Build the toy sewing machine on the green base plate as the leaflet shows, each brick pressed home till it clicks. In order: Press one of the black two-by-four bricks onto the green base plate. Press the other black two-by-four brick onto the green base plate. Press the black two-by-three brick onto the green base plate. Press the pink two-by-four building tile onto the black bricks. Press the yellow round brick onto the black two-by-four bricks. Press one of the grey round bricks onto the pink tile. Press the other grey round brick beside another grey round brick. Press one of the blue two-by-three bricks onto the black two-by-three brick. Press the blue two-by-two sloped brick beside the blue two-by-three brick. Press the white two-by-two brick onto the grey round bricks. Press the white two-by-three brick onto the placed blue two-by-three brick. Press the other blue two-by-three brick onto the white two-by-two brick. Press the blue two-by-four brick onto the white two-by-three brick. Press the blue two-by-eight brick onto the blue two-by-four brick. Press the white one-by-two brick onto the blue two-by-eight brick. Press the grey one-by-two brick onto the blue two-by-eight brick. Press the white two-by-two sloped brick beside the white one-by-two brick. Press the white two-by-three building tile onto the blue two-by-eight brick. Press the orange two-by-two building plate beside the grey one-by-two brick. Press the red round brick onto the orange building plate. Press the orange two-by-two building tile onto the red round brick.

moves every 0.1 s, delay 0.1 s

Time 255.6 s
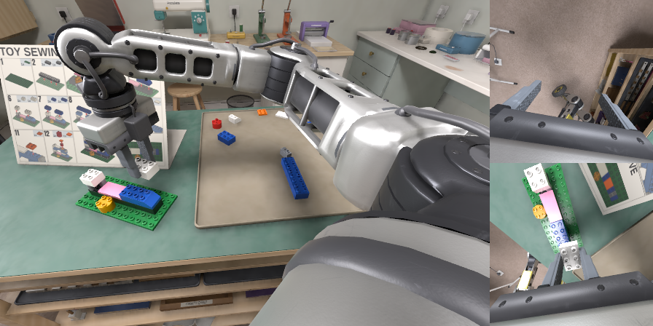C542 R445574326501600500538500593031e514534342 L370573187500600500495500600110e412532130 E453542

R486514499
R496510500
R500506500
R501504500
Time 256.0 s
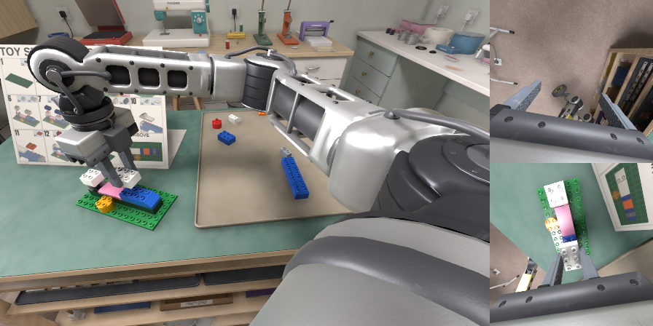C542 R438579325500600500533500594031e508536339 L370573187500600500495500600110e412532130 E453542

hold
hold
hold
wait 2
R499505500500499500500
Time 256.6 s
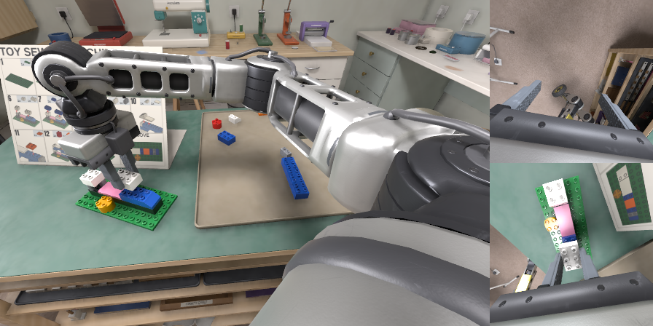C542 R438580325500600500533500594031e508537339 L370573187500600500495500600110e412532130 E453542

R499510500
R500512500
R500510500
R500508500
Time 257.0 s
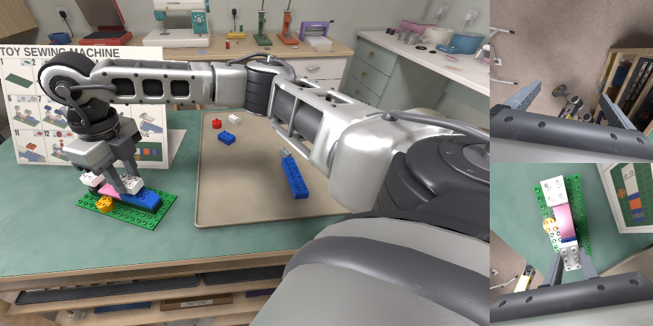C542 R438584325500600500532500595031e508538339 L370573187500600500495500600110e412532130 E453542

R500507500
R500506500
R500506500
R500507500
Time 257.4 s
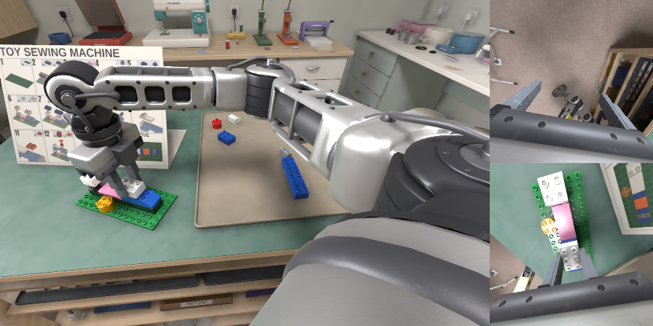C542 R438587325500600500532500595031e508540339 L370573187500600500495500600110e412532131 E453542

R500510500
R500512500
R500513500
R500512500
